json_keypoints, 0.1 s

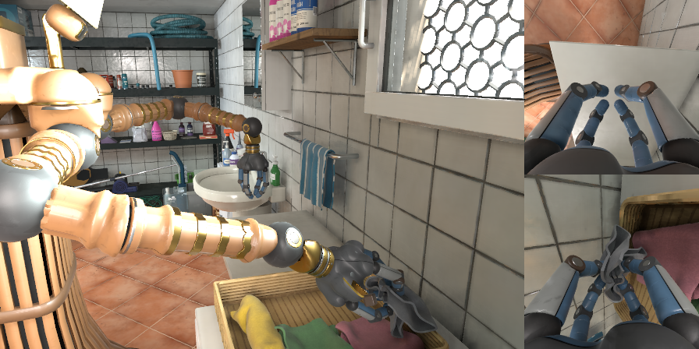R 713 -656 173, 86 0 -52, -37 71 -60, 17, tips 0 -19 177, 21 3 176, 2 18 175, -19 -3 176. L 678 227 132, 0 0 -100, 71 71 0, 23, tips 0 21 179, 21 0 179, -1 -21 179, -21 0 179. Base. Camera 253 -1242 611, 29 92 -25, 95 -30 -1
{"right": {"points": [610.7, -656.5, 234.6, 720.3, -669.4, 183.9, 706.6, -643.0, 161.3], "thumb": [0.0, -19.4, 176.5], "index": [21.0, 3.4, 176.2], "middle": [1.6, 17.5, 175.3], "ring": [-19.4, -3.3, 176.1]}, "left": {"points": [677.6, 227.3, 252.2, 692.8, 242.2, 132.2, 662.5, 211.8, 132.2], "thumb": [0.0, 21.2, 178.8], "index": [20.6, -0.3, 178.9], "middle": [-0.5, -21.3, 179.3], "ring": [-20.9, -0.2, 178.6]}, "base": [0.0, 0.0, 0.000]}

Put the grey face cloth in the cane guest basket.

{"right": {"points": [596.9, -656.7, 229.8, 703.8, -664.3, 174.6, 695.6, -648.4, 161.0], "thumb": [0.0, -10.8, 172.1], "index": [4.7, -0.2, 167.5], "middle": [-0.1, 5.3, 168.0], "ring": [-4.3, 0.1, 167.9]}, "left": {"points": [677.6, 227.3, 252.2, 692.8, 242.3, 132.2, 662.3, 211.7, 132.3], "thumb": [0.0, 20.8, 179.2], "index": [20.4, -0.2, 178.9], "middle": [-0.5, -21.0, 179.1], "ring": [-20.9, -0.2, 179.4]}, "base": [0.1, 0.2, 0.001]}
